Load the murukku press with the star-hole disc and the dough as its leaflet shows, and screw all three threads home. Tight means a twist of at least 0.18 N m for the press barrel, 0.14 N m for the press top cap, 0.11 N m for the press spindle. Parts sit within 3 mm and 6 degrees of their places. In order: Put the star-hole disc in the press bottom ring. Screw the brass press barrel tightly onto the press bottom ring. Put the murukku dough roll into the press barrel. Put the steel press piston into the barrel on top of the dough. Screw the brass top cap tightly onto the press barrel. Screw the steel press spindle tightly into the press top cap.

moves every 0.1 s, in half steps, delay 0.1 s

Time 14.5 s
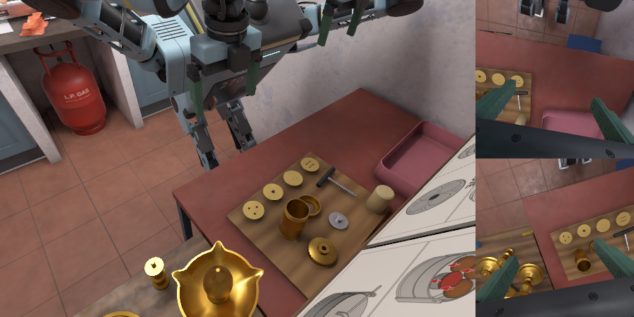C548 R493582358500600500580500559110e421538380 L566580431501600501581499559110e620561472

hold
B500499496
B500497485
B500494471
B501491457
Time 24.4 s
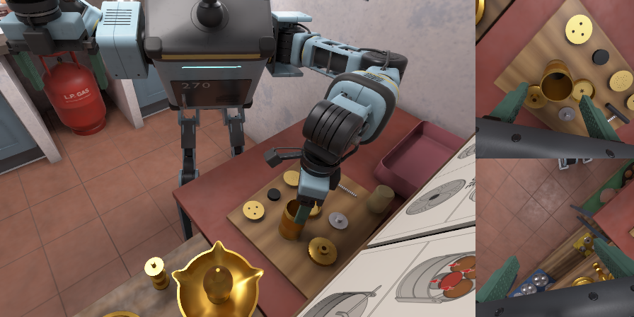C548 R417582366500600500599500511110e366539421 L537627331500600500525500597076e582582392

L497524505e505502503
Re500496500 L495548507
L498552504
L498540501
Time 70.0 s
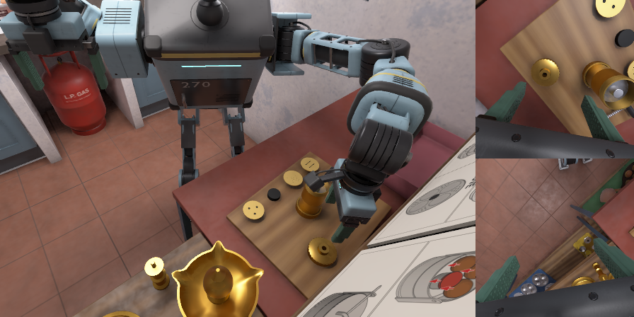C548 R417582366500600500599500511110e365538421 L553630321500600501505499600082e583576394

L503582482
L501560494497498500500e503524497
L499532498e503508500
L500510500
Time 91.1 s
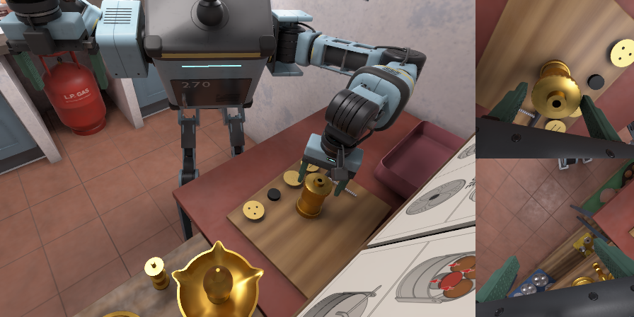C548 R417582366500600500599500511110e365538421 L551633348500600501406500534078e601586406

L500514500500400500500
L500524500500398500500
L500532500501398502500e503506500
L500536500501398502500e501504504
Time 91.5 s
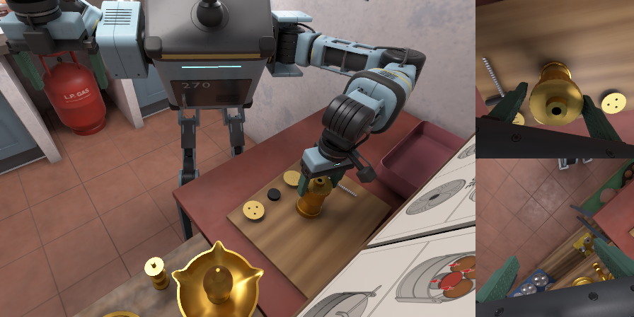C548 R417582366500600500599500511110e366538421 L551637349500600500409500459078e602586407

L499536498500398500500e502508499
L500536500501398502500e502512499
L500528500501400502500e502504499
L500522500501398502500
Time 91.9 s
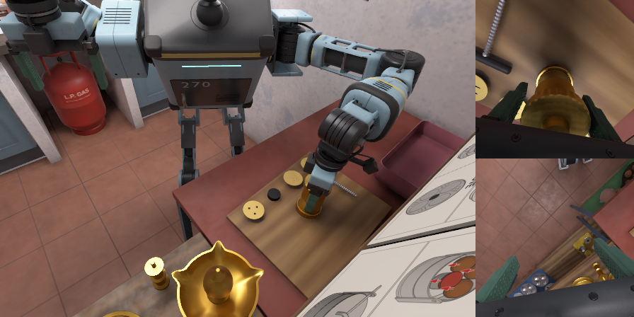C548 R417582366500600500599500511110e365538421 L551644348500600500464500407078e602588407

L500512500500406500500
L500504500500442500500
L500502500
hold
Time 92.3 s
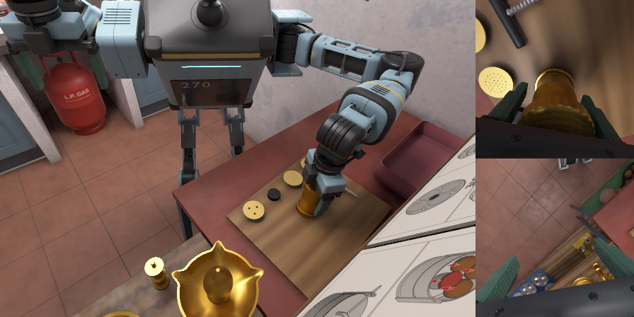C548 R417581366500600500599500511110e365538421 L551647348500600500518500402078e602589407

L500500500500500500500
hold
hold
L500500500500500500478
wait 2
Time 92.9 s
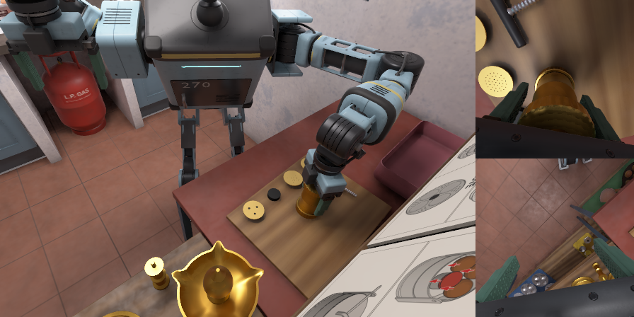C548 R417582366500600500599500511110e365538421 L551647348500600500518500402068e602589407

hold
L500502500500508500500
L500508500499550498500e500500500
L501514502499592498500e499502498
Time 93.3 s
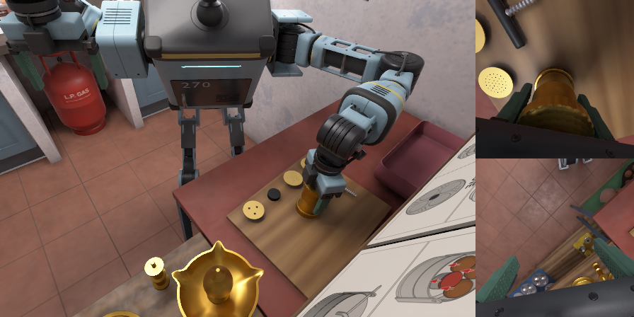C548 R417582366500600500599500511110e365538421 L551647348500600500511500401065e602589406

L503522500499610498500e504514502
Re500500500 L503528500499612498500e503516500
L504526502499600498500e504516502
L504526502499588498500e503510503
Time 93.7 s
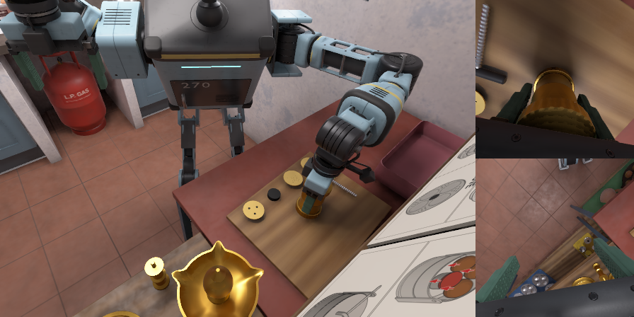C548 R417581367500600500599500511110e365538421 L551648348500600500436500423065e602590406

Re499498498 L503526503500580500500e504512502
L504526505500578500500e505512503
Re500506500 L505526503500580500500e505514503
L505526503500580500500e508514506
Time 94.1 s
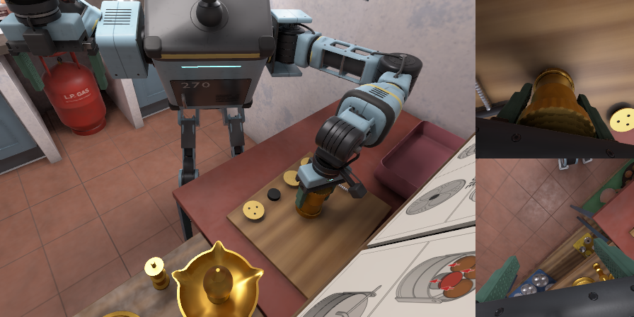C548 R417582367500600500599500511110e365539421 L550648348500600500404500473065e602590406

Re500496500 L505526503499580498500e505510503
L505526503500582500500e505514503
Re498494501 L504526499501584502500e504512505
L504528502502576499500e501510502
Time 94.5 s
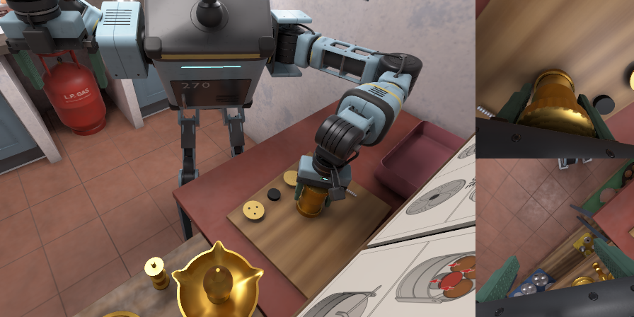C548 R417582367500600500599500511110e366539421 L551648349501600500405501530066e602591406

L502526499501548502500e500506500
L503526500501520502500e504514502
Le504516502
hold
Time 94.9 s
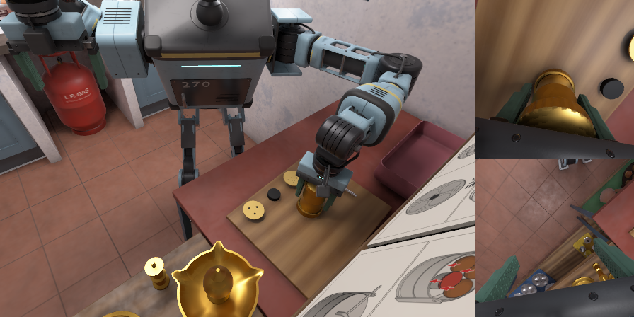C548 R417582367500600500599500511110e365538421 L551648348500600499416501555066e602591406

hold
L503514500501504502514
L503502500
L503500500
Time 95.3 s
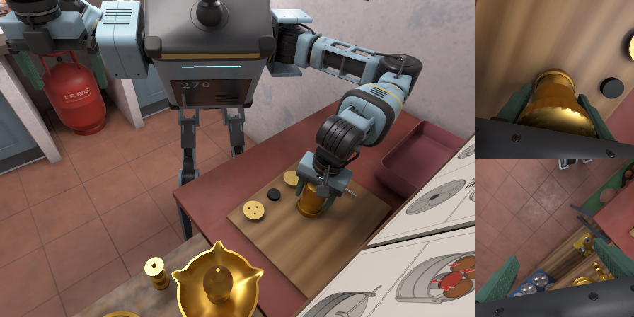C548 R417582366500600500599500511110e365538421 L551648348500600500417500556072e602591406

L500496500
L498474501
L498450501
L500430500e496468501
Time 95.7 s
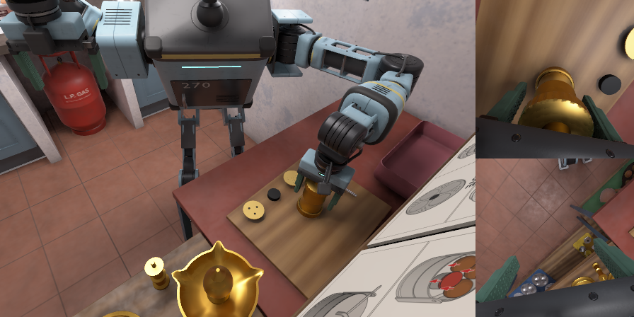C548 R417581366500600500599500511110e366538421 L551644348500600500418500557080e602590407

L497424500e492460499
L497434500
L498452501
L500472500
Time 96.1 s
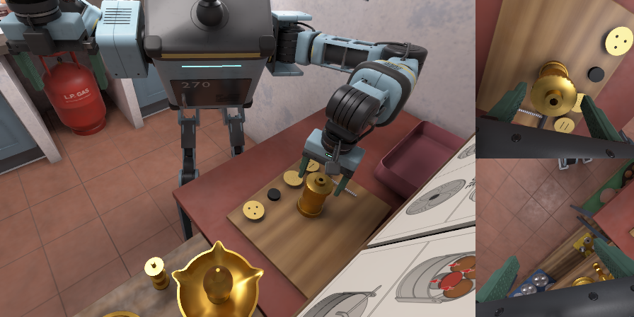C548 R417582366500600500599500511110e365538421 L551629348500600500418500557080e601583407

hold
hold
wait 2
L503474503498496501500
L507452505494488502500
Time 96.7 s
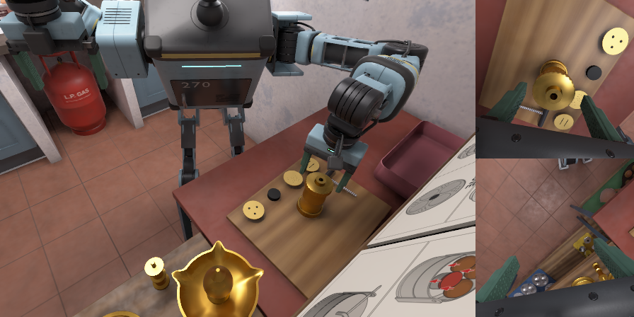C548 R417582366500600500599500511110e365538421 L551626349500600500417500556080e601582407

L517460514485466507500
L526484525478444511500e549500563
L534500529471434509500e554504575
L537512529468432505500
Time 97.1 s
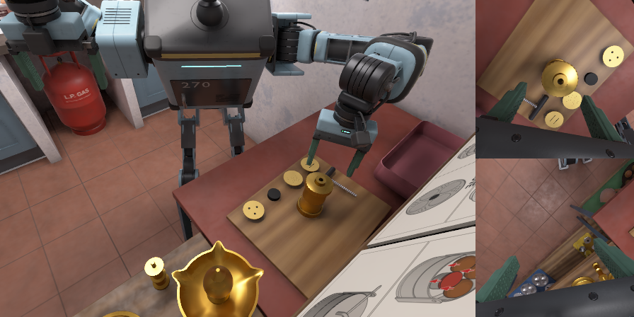C548 R417582366500600500599500511110e365538421 L555619352496599486404501528080e607580414

L537516529467432504500
L538516531467432498500
L541516531469432494500
L544518531471432490500
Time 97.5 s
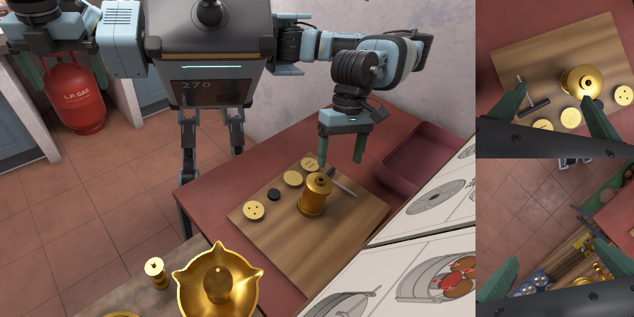C548 R417582366500600500599500511110e365538421 L564623359510592462403501477080e616584429

L544526534473434486500
L541538534476438483500e501510494
L533562527483450486500e497516484
L522578518488464489500e495524478
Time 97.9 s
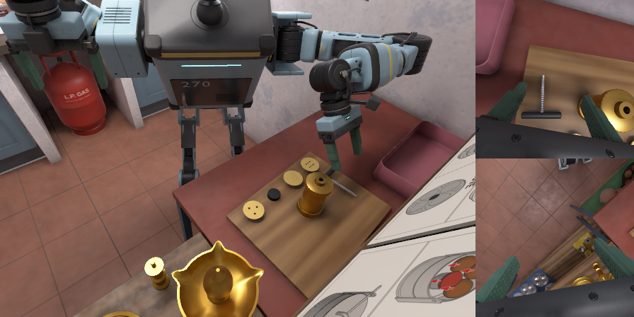C548 R417581366500600500599500511110e365538421 L573629366539580455424500435080e618586431

L513572510494480492500
L505552503
L500528503500498500500
L498510501
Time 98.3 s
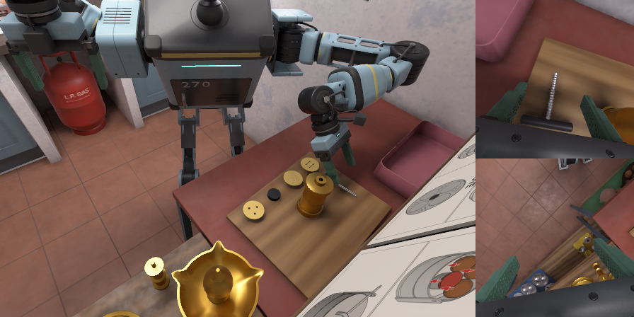C548 R417582366500600500599500511110e365538421 L576643368548577457433500425080e617592428

hold
hold
L506518495500502500460
L510536490500502500460
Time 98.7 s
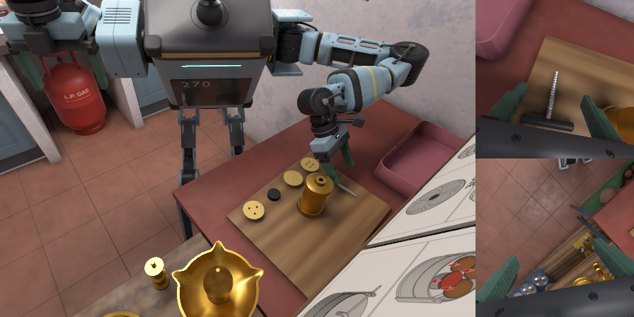C548 R417582366500600500599500511110e365538421 L576644367548577457433500425080e617592428

L506544492500500500460
L502540496500500500466
L502532499
L500524500
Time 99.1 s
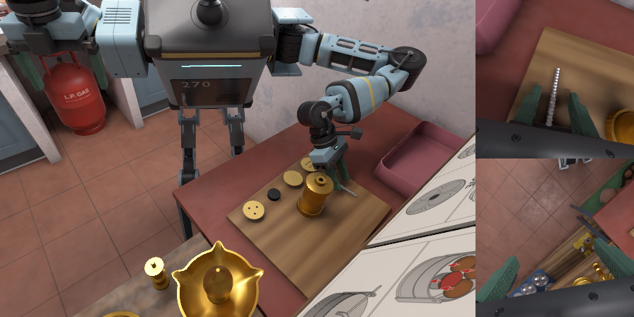C548 R417582366500600500599500511110e365538421 L577653366548577457433500426033e617596427

L500514500
hold
hold
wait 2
L500506500501500502468
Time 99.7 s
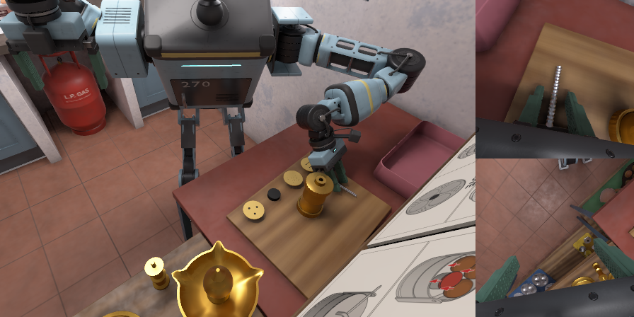C548 R417582366500600500599500511110e365538421 L577655366548576457433500426032e617597427

hold
L499506498
hold
hold
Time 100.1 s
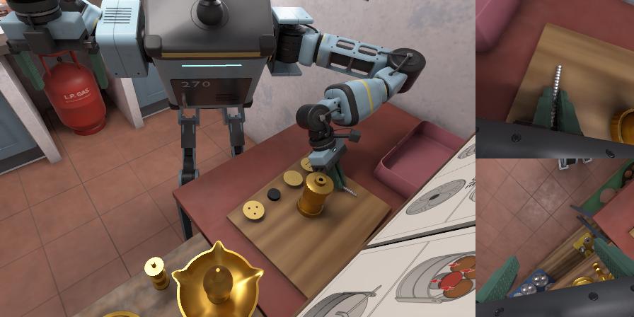C548 R417582366500600500599500511110e365538421 L577655366549576458434501425009e616597427

hold
L500490497
L500464497
Re502500499 L499430498500498503500e502466506
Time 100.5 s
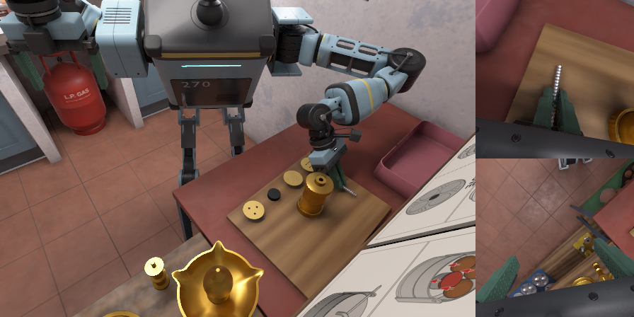C548 R417582366500600500599500511110e365538421 L577653366548577457433500426009e617597427

Re502500499 L496404501504490505500e497454500
L493404501509476511500e490456485
L487418500512460518500e478456467
L480440498514446527500e471448462
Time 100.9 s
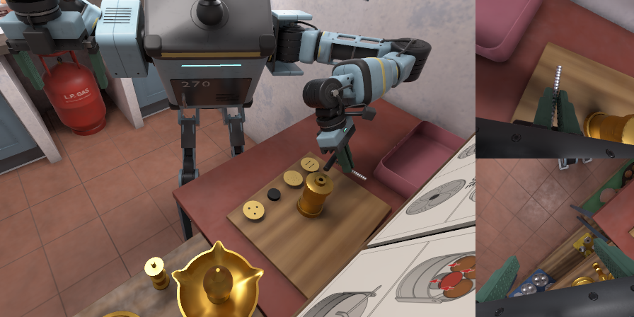C548 R417581366500600500599500511110e365538421 L576634366548581467443499418009e616589426

L475460498515438534500e471456465
L471472496512434540500e479464478
L469478494506432542500e488478489
L470480491500432541500e495490497
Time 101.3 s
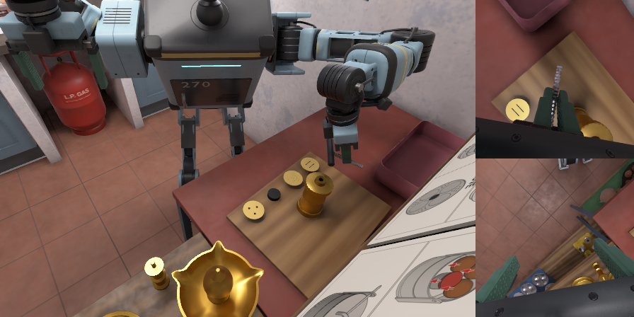C548 R417581366500600500599500511110e365538421 L570626365533594495488499401009e610579420

L469478487495432541500
L467476485491432539500
L469476484485432538500
L471476480481432537500
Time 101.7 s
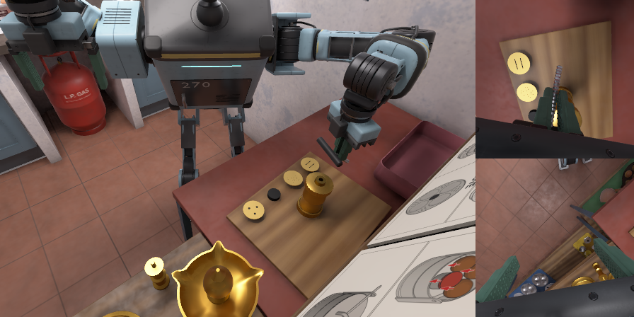C548 R417582366500600500599500511110e365538421 L563621363504600501540499408009e610578420

L472476479475432533500
L474476478472430529500
L477474478469430525500
L480472475465432521500
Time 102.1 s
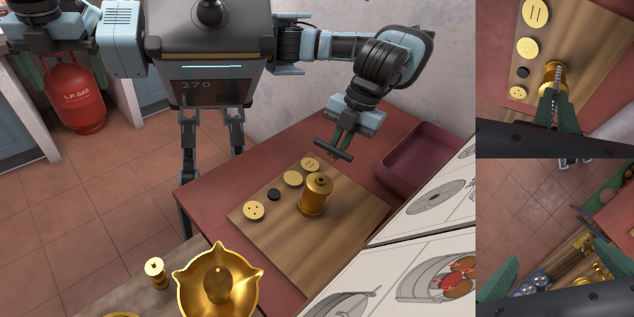C548 R417582366500600500599500511110e365538421 L557616358485596478581499441009e614581426

L482472476463432518500
L482470476460432512500
L485470476461432506500e489478486
L488476479462432501500e480470470
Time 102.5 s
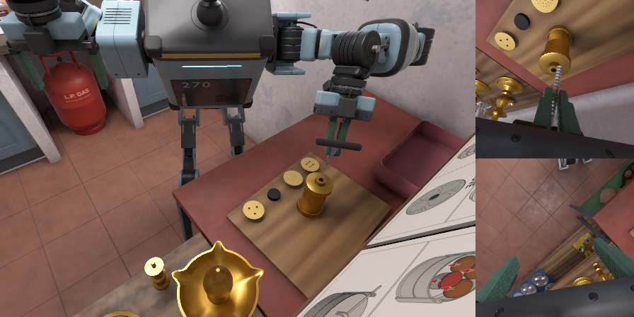C548 R417581366500600500599500511110e365538421 L553609353495584446599499489009e616580429

L492486481463434496500e466470450
L494502487471448496500
L496524493483472496500
L500530497493490498500
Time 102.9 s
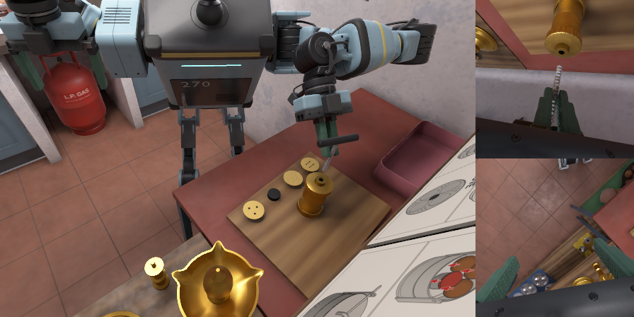C548 R417582366500600500599500511110e365538421 L551608349523568430595500531009e609575420

L500516500
hold
hold
L500500500
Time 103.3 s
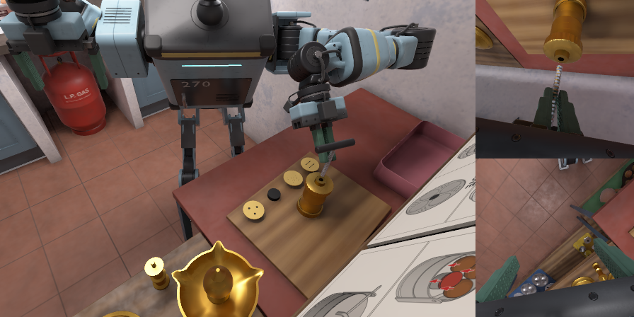C548 R417582366500600500599500511110e365538421 L551611349525566430594500534009e608576418

L502506499
L503514500500498500500
L503520500
L500518500
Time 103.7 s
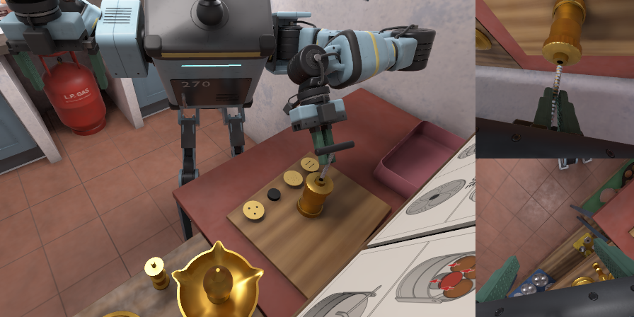C548 R417582366500600500599500511110e365538421 L551613349526567430594500534009e609577418

L500512500500510500500
L500506500500524500500
L501506502500532500500
L501504502500536500500e529512551
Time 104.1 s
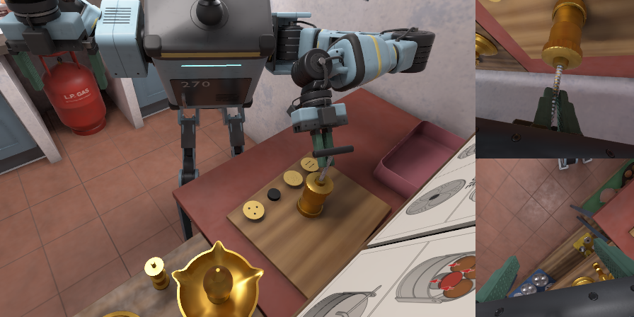C548 R417582366500600500599500511110e365538421 L551615349517566427597500523009e611580421

L501504502502538499500
L501506502503538500500
L501504502501534502500
L501504502500530500500
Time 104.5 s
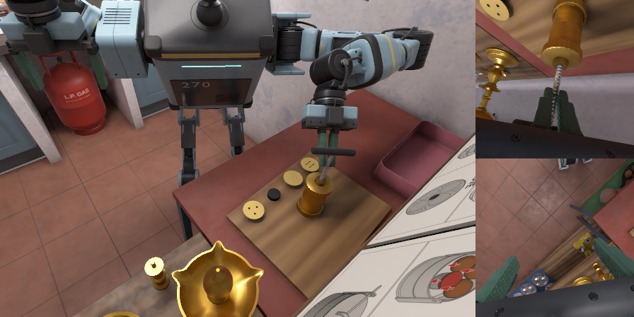C548 R417582366500600500599500511110e365538421 L551615349499566425600500499009e617583431

L501500502502522499500
L501496502
L501492502
hold
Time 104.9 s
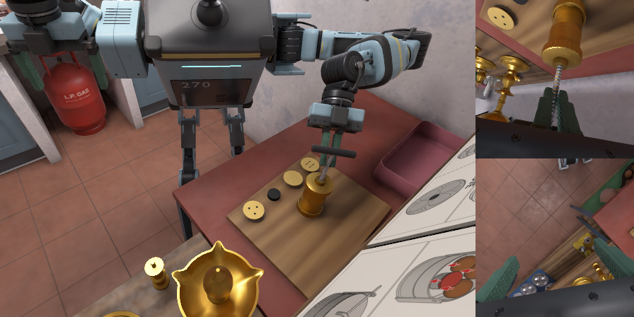C548 R417582366500600500599500511110e365538421 L551615349487567427599500483009e620585436

hold
hold
L500496500497500500517
L500498500
L500500503
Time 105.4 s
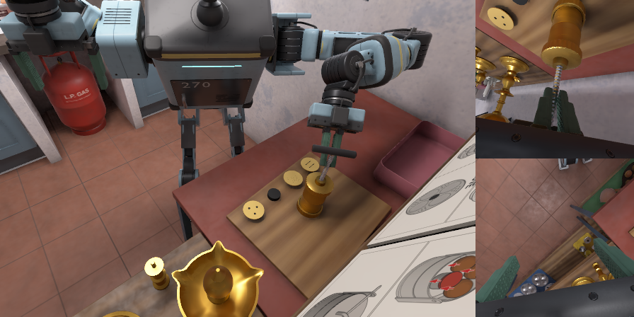C548 R417582366500600500599500511110e365538421 L551615349487567427599500483009e619585436

L501502504
L504486520
L505468537503500500500
L507462546516500497500
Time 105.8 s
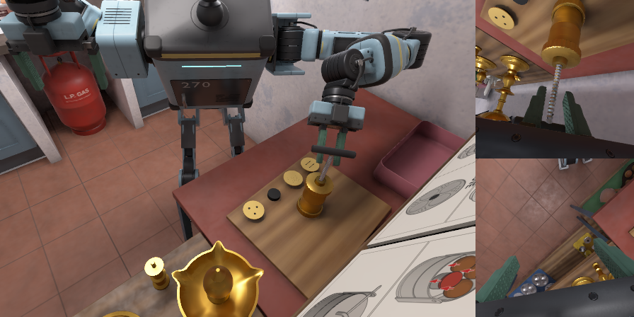C548 R417582366500600500599500511110e365538421 L552613350487566426599500483026e620585438

L507464543530500496500
L503470523543500493500
L499476498553500492500
L494478484556502493500
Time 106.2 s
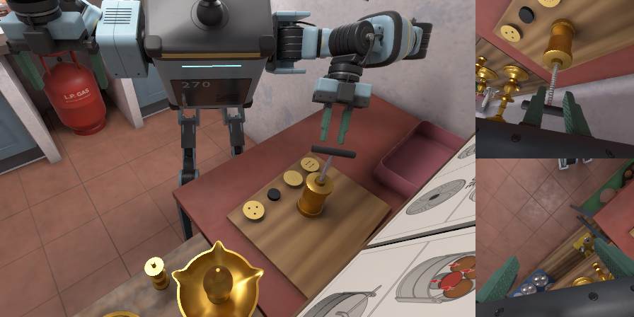C548 R417581366500600500599500511110e365538421 L554605359490580441599500483026e619580437

L495478481556502493500
L496478480553500492500
L496480480549500491500
L497484484538500492500e444470442
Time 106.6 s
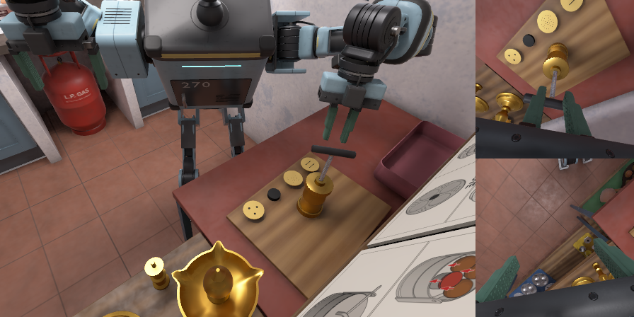C548 R417582366500600500599500511110e365538421 L553600355495598478598501482026e607570419

L497488490527500496500e459478463
L499494496e479486484
Le493496495
hold
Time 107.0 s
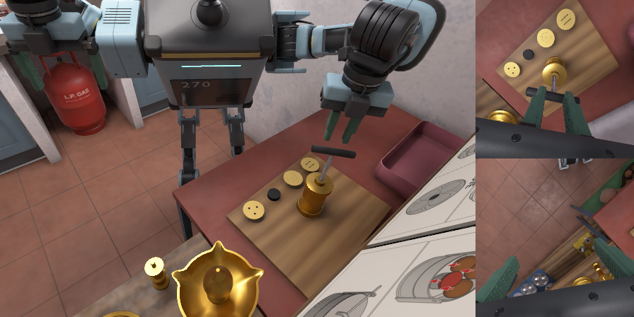C548 R417582366500600500599500511110e365538421 L552598353500600500598500482026e598565411

L500500500
L504500502500500500474
L521508513
L536520525
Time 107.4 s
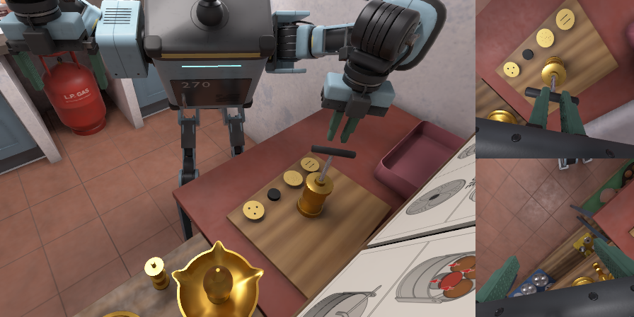C548 R417582366500600500599500511110e365538421 L553598353500600500598500482009e598565411

L529532520
L512538505
L511528485
L519510469
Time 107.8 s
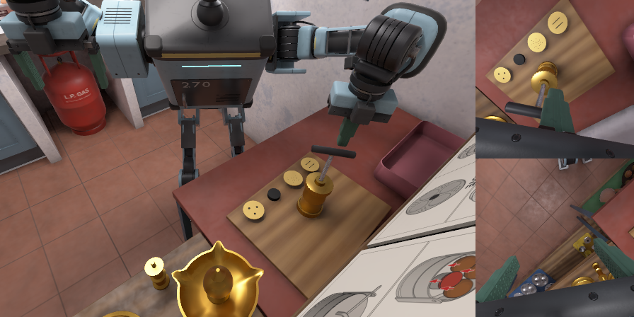C548 R417582366500600500599500511110e365538421 L558605356500600500598500482000e604570415

L515500452
L501500442e466488466
L473502442499502498500
L446502451499502498500
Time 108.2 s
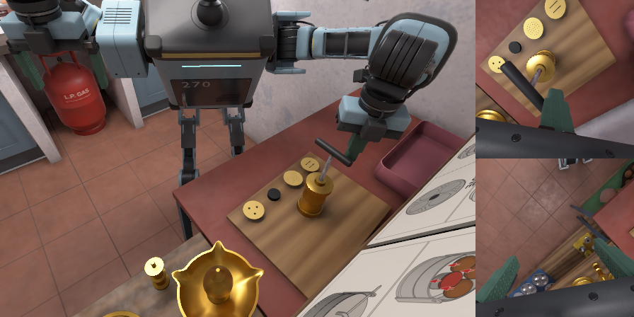C548 R417581366500600500599500511110e365538421 L559605345500600500598500482000e599570410

L431502482500502500500
L429502517500502500500
L447502549
L476500569500502500500e529496528
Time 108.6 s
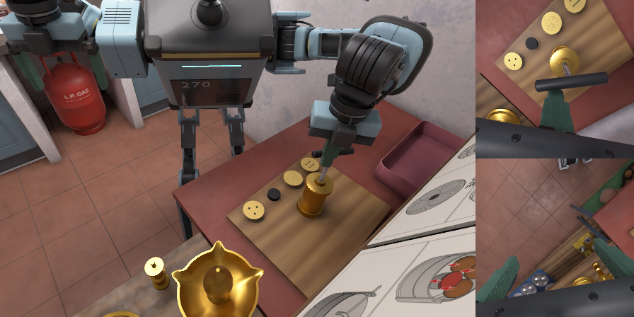C548 R417582366500600500599500511110e365538421 L545606344500600500598500480000e591568403

L514500571e545498546
L546502558500502500500
L566502526
L573502491501502502500
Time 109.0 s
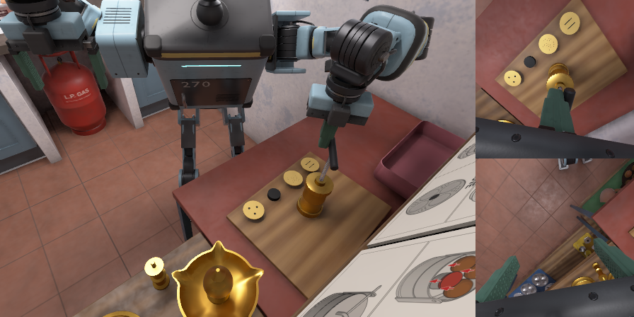C548 R417582366500600500599500511110e365538421 L550606357501600499598499479000e600569411

L558502457501502502500
L532502435500502500500
L493502428e457492455
L461502437499502498500e446484451
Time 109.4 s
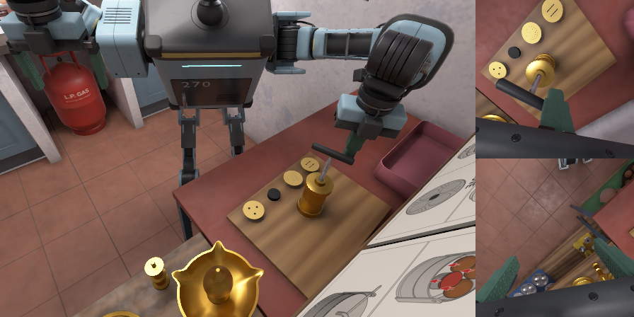C548 R417582366500600500599500511110e365538421 L560606347499600500597501477000e601571411

L436502467499504498500
L428502500
L438502535
L460502561500502500500
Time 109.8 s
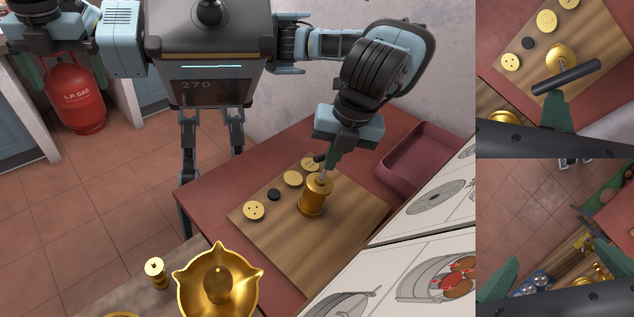C548 R417582366500600500599500511110e365538421 L548607341500600500597500476000e592569403

L497500572
L532502567501502502500e551506549
L559502540e549510550
L572502508500502500500e535512536
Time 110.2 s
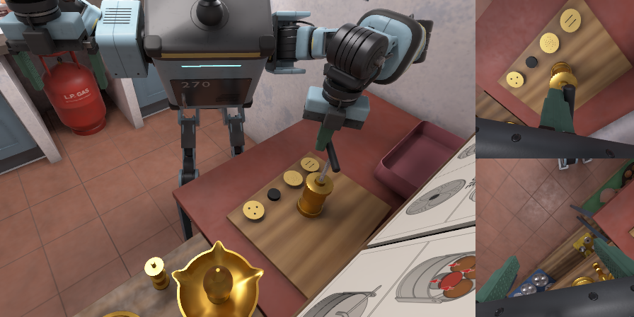C548 R417581366500600500599500511110e365538421 L548607357500600500597500474000e599570410

L567502471e513508513
L547502443502502499500
L510502430
L476502429500502500500
